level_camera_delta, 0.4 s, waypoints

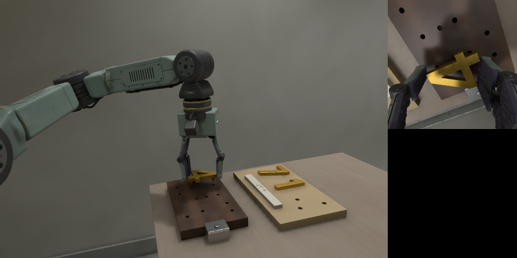R 0 263 587, 0 100 -1, -97 0 23, 67. Camera 320, -2 26 97, 100 8 0

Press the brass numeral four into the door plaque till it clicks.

R499511501500500500491
